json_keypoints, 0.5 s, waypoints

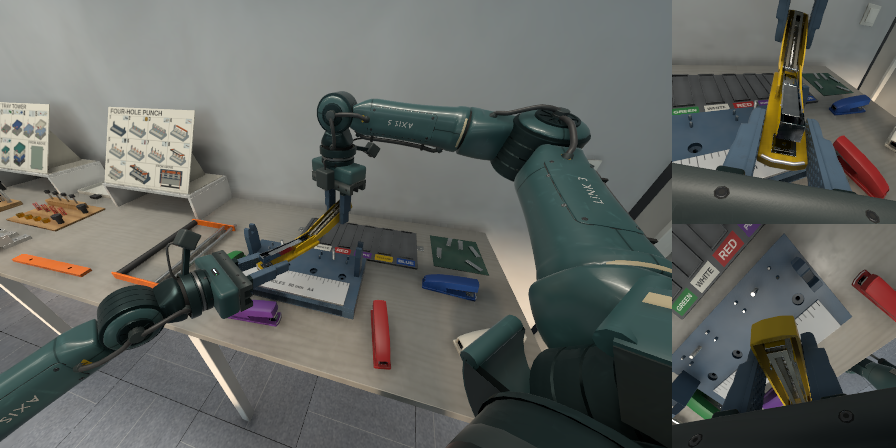R 482 -261 1079, 0 0 -100, -97 -26 0, 30. L 440 -100 1044, 25 -95 -19, -97 -26 0, 34. Base. Camera 107 -44 1341, 72 -41 -55, -49 -87 0
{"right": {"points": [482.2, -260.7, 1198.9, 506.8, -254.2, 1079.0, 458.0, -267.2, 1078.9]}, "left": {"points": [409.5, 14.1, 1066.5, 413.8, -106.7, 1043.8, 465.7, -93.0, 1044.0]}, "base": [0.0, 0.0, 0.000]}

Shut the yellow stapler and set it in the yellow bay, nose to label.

{"right": {"points": [473.5, -229.6, 1242.1, 495.6, -222.3, 1122.1, 450.7, -233.9, 1122.1]}, "left": {"points": [409.3, 14.3, 1066.5, 420.4, -104.7, 1043.3, 459.0, -94.4, 1043.4]}}
